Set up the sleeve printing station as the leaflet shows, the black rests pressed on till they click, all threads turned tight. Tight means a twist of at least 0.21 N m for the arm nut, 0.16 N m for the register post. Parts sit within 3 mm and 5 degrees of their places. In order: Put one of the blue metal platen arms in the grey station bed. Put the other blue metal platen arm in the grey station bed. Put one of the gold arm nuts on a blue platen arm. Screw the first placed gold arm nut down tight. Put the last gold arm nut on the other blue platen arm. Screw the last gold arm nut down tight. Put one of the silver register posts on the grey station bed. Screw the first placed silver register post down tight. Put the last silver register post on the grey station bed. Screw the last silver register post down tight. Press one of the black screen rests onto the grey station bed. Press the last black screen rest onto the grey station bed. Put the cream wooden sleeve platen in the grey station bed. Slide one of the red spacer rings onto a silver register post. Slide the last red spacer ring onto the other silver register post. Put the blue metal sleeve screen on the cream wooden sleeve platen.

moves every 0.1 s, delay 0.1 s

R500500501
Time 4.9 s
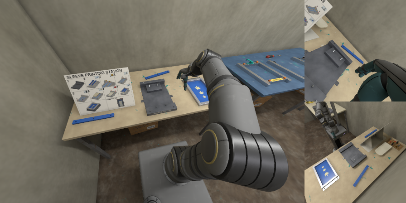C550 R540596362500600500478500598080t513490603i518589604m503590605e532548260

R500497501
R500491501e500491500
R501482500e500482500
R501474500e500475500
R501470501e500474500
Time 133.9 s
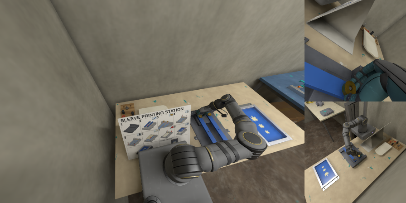C550 R591671354500600500401500516017t511522604i517554605m504550605e594608281

R500499499500520500500
R500499499500522500500t509538480
R500499499500522500500
R500499499500521500500
R500499499500521500500
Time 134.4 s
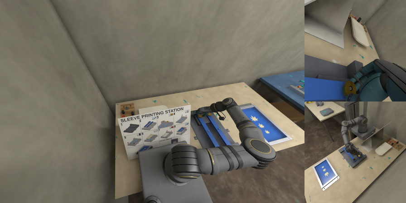C550 R591671354500600500410500545016t509523604i518553605m503550605e594606273

R500499499500520500500t512538480
R500499500500520500500
R500499500500520500500
R498499498499519500500t514536481i499471485m500491496
R497499497499519500500e497488485
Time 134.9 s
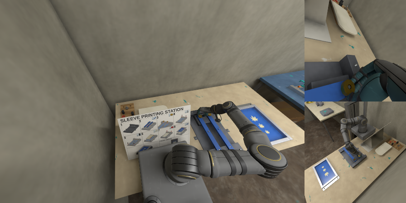C550 R592671355500600500431500572009t506527602i517553605m503545603e593601265

R497499497500519500500
R496499497500519501500t516532482i499471484m501496498
R496499497500519500500i499470484m501500500
R496499497499519500500
R495499497499519500500t519530482i498470483
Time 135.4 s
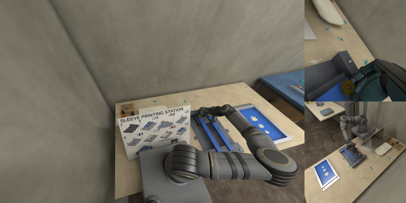C550 R592672355500600501452499588005t505530601i518553605m504542602e592597262

R495499497499520500500t512529484i498473487m500495497
R493499496499519501500t512530483i498471486m500490496
R492499495500518501500
R493499495500512500500
Rt509518489i498473485m496484492
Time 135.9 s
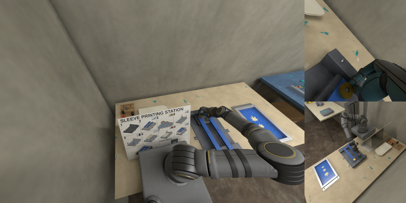C551 R592671355500600501481499598000t510547596i518546605m509548606e588584263

hold
Rt507514491i498473485m496481490
Rt507513492i498472484
Rm499481489
Ri498471484m500480489
R499499499500500500500t507513492
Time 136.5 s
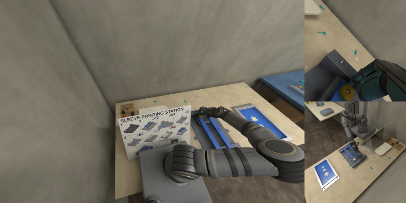C550 R592671355500600501483499599000t510551595i517547605m505549607e587583263

Rt507513491
Ri498471484m501479489
Rt508514490i497473484
Rt507513491i498474483
R500499499500500500500t507512492i498474484
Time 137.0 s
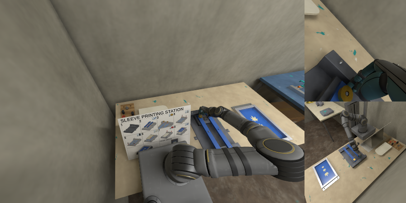C550 R592671356500600502483498599000t510551595i518543605m503548608e588583264

Rt504506497i498479487m502484491
Rt502499502i499485492m501491496
Rt501493505i501491494m501495497
Rt500487508i502496497m501498500
R499499500500500500500t500483508i501499498m501500500
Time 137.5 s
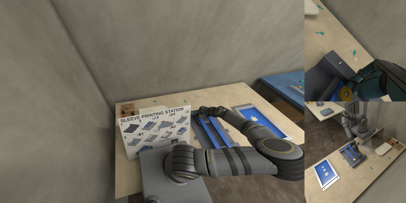C550 R592671357500600502483498599000t513547599i523541604m503539604e588583265

Ri497501499
hold
Rt498488504
R500500500
Rt497488504
Ri500499500
Rt497488504
hold
Rt497486504i500501500m500503501
Rt496479505i501509502m499511502
Rt496472505i501518502m499521502
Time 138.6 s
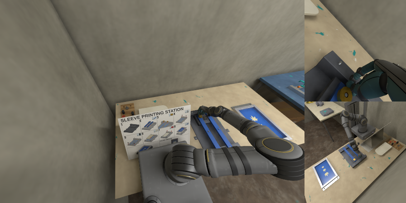C550 R592670357500600503484498599000t513544601i521543604m503539604e588583265

Rt496469505i501521501m499523502
Rt497468504i500514500m501516500
Rt499467503i499506499
Rt500465502i498501500m501502499
Rt502463502i498499500
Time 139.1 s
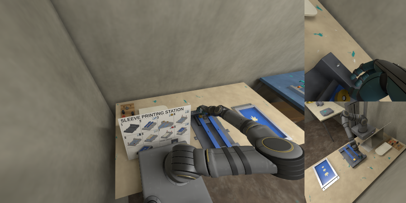C550 R592670358500600503484497599016t511534601i521564605m503562605e588582265

Rt503462502i498499500
Rt503467500
Rt503474499i499499500
Rt502489500
R499500501t499514501
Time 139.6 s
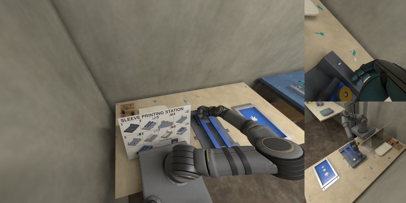C550 R592670357500600502484498599052t514498603i519563605m504562605e588583266

Rt498520502i499499500
Rt498518501
Rt499511500
Rt500511499
Rt500512499
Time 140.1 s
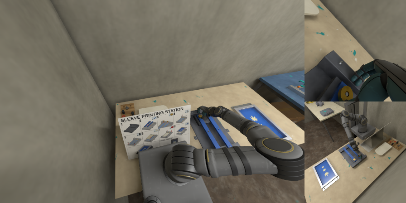C550 R591671357500600502484498599040t513509605i518562605m504562605e588583266

Rt500513499
Rt500514499
Rt500515499
Rt500515498
Rt500516498
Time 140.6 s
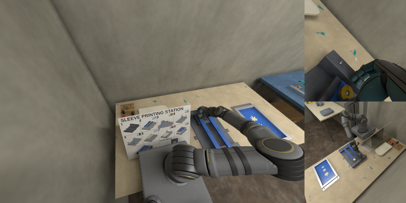C550 R592671357500600502484498599038t513511605i518562605m504562605e588583266

Rt500517497
Rt500518497
Rt500519497
Rt500519497
Rt501520496
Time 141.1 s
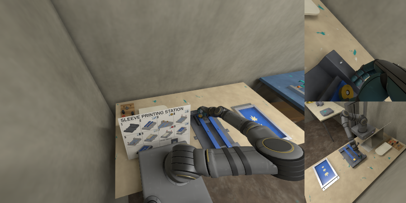C550 R592671357500600502484498599037t512512605i518562605m504562605e587583266

Rt502521496
hold
Rt504521496
Rt505521496
Rt505522496
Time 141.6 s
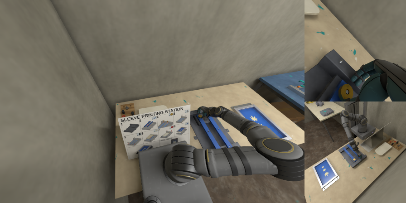C550 R592671357500600502484498599035t509515605i518562605m504562605e587583266

Rt506522495
Rt507522495
Ri500500501
R496499503500494500500t508521495
R496500499499485500500t509521495
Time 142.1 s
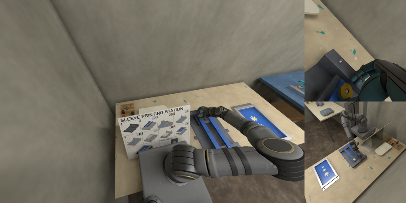C550 R592671357500600502483498599033t509516604i518562605m504562605e587583266

R496501497499473500500t509521495
R496501498499463500500t509520495i500499500
R496500500499457500500
R496500501499455500500
R495500501499454500500t505514496
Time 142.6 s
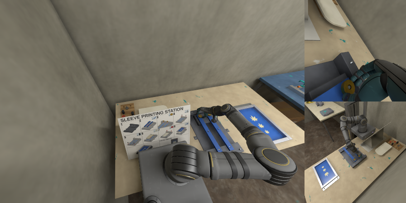C550 R592671355500600501434500575026t516523604i518561606m504562605e593601265

R495500501500454501500t503512496
R495500501500456501500t501511497
R495500500499459501500t499509497e498516537
R496500501499468500500t497508498
Rt496506499
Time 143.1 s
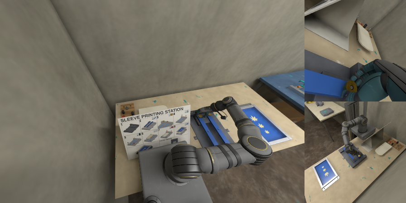C550 R591671354500600500403500525025t519524603i518561606m504562605e594608277

R497500502500493500500t495505499
Rt494504499
Rt495503499
Rt495502499
Rt498499500i500494499m500496500
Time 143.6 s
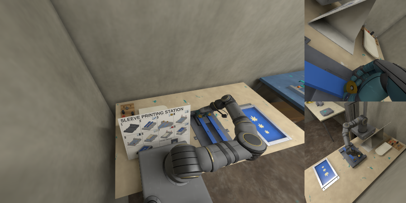C550 R591672354500600500401500515027t514522604i518561606m504562605e594609281

Rt499498501i500494500
R498499501t500498501i500494500m500496500
Ri500495500m500496500
Ri500494500m500496500
Ri500499500m500496500
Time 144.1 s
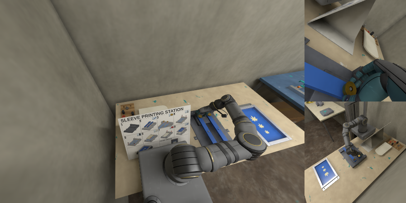C550 R591672354500600500401500514024t513519605i518555606m504557605e594609281

Rm500496500
Rm500496500
Rm500496500
Rt500502500i500497499m500501500
Rt501514497i499489497m500497499
Rt502525492i499483494m500493497
Rt503531488i499479491m500490495
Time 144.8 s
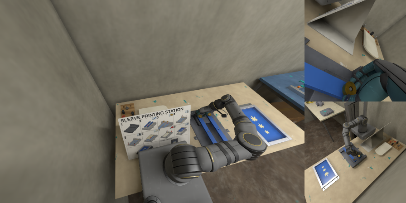C550 R591672354500600500401500514021t513520605i518555606m504553605e594609281

hold
Ri499478491m501491496
hold
hold
hold
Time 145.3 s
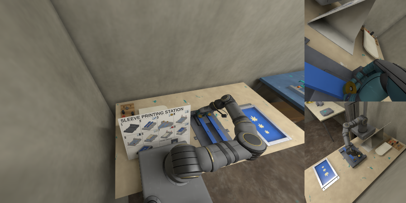C550 R591672354500600500401500514018t512522604i514554605m503551604e594609281

hold
hold
R499500500500504500500
R499500500500511500500
R500500500500516500500
R500500500500517500500
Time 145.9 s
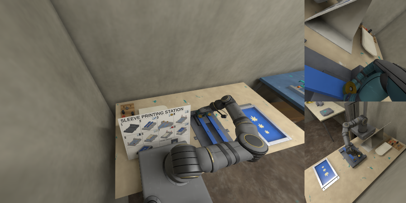C550 R591672354500600500402500522018t512522604i514554605m504550604e594609279

R500500501500516500500t503533485i503476490m500491496
R499500500500515500500t504537482i503473488m500489495
R499500500500515500500t505540479i502471486m501488495
R499500501500515500500t504534485i501475489m501491496
R499500501500515500500t505533485i500477489
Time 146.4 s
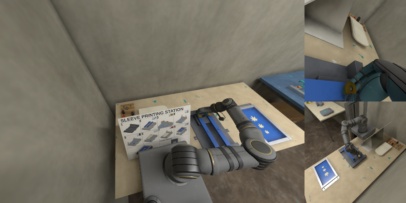C550 R591672354500600500411500545017t510522604i517553605m503550605e594606273

R499500500500514500500t507536482i499475488m500489495
R500500501500514500500t508531487i500479491m500492496
R500500501500515500500t509529488i500480492
R500499501500516500500i500480492
R500500501500517500500t508530488m501493497e498492487
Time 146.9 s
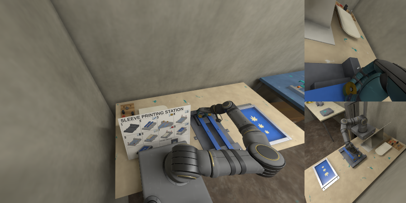C550 R591672354500600500424500565016t509522604i520552605m502550604e594603268

R498500500500518500500t509533485i495479490m501492496
R498499500500520500500t510536482i497475488m502490495
R499500500500521500500t510533485i499477489m501492496
R499500500500521500500t510536483i500474488m501490496
R498499500500516500500t510539479i497473486m501489495
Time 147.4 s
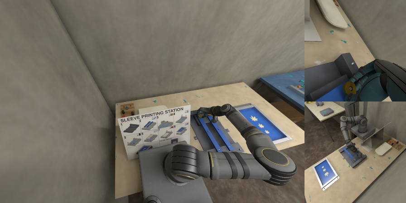C550 R591671354500600500447499585016t509523604i520553605m503550604e593598263

R498499500500509500500t511539479
hold
Rt512539479m501488494
hold
R498500500499500500500
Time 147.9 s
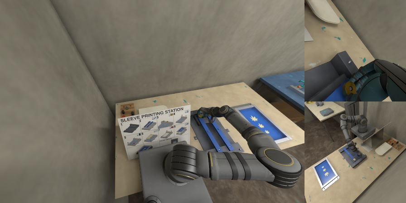C550 R591671354500600501457499590016t509523604i519553605m504550605e592594261

hold
Rt513539479i497472486
R499500500500500500500
hold
hold
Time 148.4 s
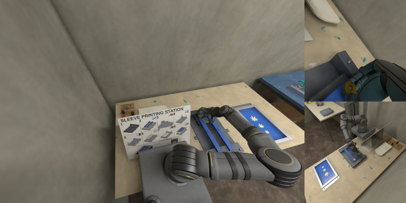C550 R592671354500600501457499590016t511523604i519553606m504550604e592594261

hold
Rt507526490i498482493m500493497
Rt501505499i500497499m500499499
Rt500499500i500501500m500501500
Rt500499500i500501500m500501500
Rt501499500i500502500m500502500
Rt501498500i500502500m500502500
Rt502495500i499507500m500508500
Rt502494500m500510500
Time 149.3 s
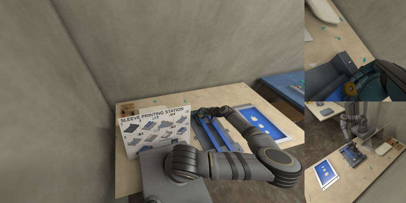C550 R592671354500600501457499590023t511519604i519557606m503553605e592594261

R500499501t502497500i499504499m500508500
Rt501500500m500503500
hold
Rt500502500
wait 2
R499500501500496500500
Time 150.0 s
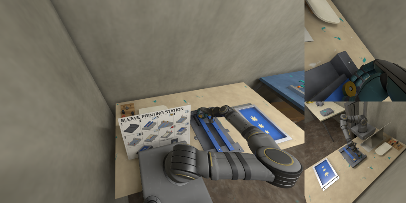C550 R592671354500600500457499590032t513517604i518561605m503561605e592594261

R498500500500487500500
R498500500500476500500
R498500500499465500500
R499500501499458500500
R500500501500455500500
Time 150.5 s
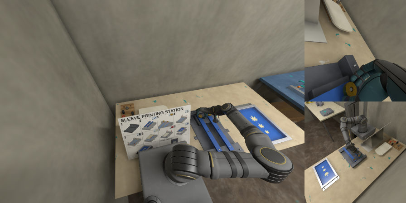C550 R591671354500600500426500567032t513517604i518562605m503561605e594602267

R499500501500456500500
R499500500500459500500
R499500500500467500500e497511530
R499500500500480500500
hold
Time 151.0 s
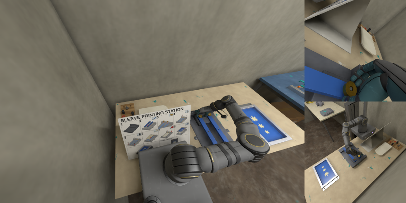C550 R591671354499600500401499516032t513517604i518562605m503561605e594608280

hold
hold
Rt500504500i499497500m500496500
Rt500505500i499496500
Ri500496500m500496500
Rt500499500i500496500m500496500
